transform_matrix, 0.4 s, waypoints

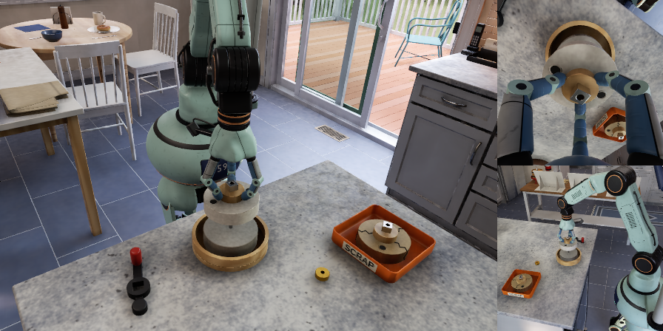R 443 -202 156, -1 0 -100, 5 100 0, 44, tips 0 -30 146, 26 15 146, -26 15 146. Base. Camera 960 -570 617, -66 52 -53, 60 80 5
matrix: -0.999 0.054 -0.007 0.443 0.054 0.999 0.005 -0.202 0.007 0.004 -1.000 0.156; gripper: 0.044; thumb: 0.000 -0.030 0.146; index: 0.026 0.015 0.146; middle: -0.026 0.015 0.146
base: 0.000 0.000 0.000

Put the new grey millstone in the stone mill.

matrix: -0.999 0.053 -0.006 0.443 0.053 0.999 0.004 -0.201 0.006 0.004 -1.000 0.125; gripper: 0.029; thumb: 0.000 -0.009 0.137; index: -0.001 0.000 0.132; middle: 0.000 0.002 0.132
base: -0.001 0.000 0.000
